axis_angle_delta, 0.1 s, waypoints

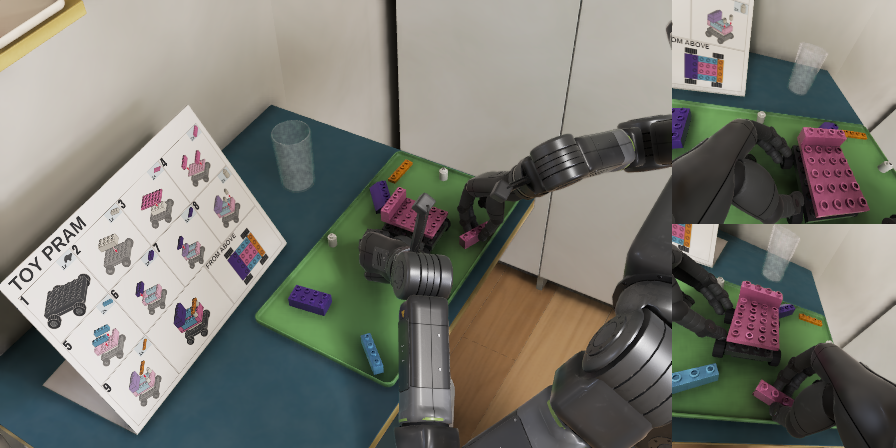R 383 -109 25, 7 20 -98, 95 -30 0, 10, tips 16 33 124, 23 59 125, 6 58 125, -10 40 61, -21 40 56. L 473 -3 41, 10 -77 -64, -97 -21 10, 44, tips 15 -17 124, 23 -76 125, 6 -76 125, -10 -40 66, -21 -39 59. Base. Camera -26 767 1034, 44 -54 -71, -82 -57 -8

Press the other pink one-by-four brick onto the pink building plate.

right position: 0.0 0.0 0.1; rotation: 0.09 0.00 1.00 0.5; gripper: 0.0; thumb: 0.1 2.0 -0.7; index: -0.1 -0.9 -0.4; middle: -0.1 -1.0 -0.5; ring: 0.0 0.0 -0.2; little: 0.1 -0.1 -0.1
left position: 0.0 0.1 -0.5; rotation: 0.72 -0.04 -0.69 0.9; gripper: 4.5; thumb: -0.7 0.1 0.0; index: 0.0 0.0 0.0; middle: 0.0 0.0 0.0; ring: 0.0 0.0 0.0; little: 0.0 0.0 0.0
base: -0.1 0.0 0.0
